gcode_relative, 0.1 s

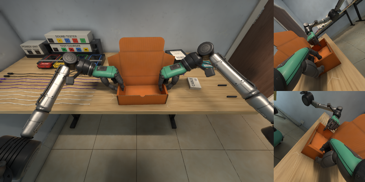R 564 -127 840, -1 13 -99, 1 99 13, 0, tips 15 37 123, 16 57 125, 7 45 62, -10 43 56, -22 42 51. L 564 84 847, 2 -41 -91, -4 91 -41, 3, tips 19 -35 123, 26 -61 125, 6 -45 65, -10 -42 57, -22 -41 52. Base. Head 0 31. Camera 194 0 1196, 71 0 -71, 0 -100 0

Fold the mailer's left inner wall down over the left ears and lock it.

T2 G91 G1 X0.5 Y-0.1 Z-3.2 A0.0 B0.0 C0.0 S0.0
T2 M100 (thumb) 0.6 2.0 1.0
T2 M100 (index) -1.0 -2.4 1.1
T2 M100 (middle) 0.0 0.2 -1.7
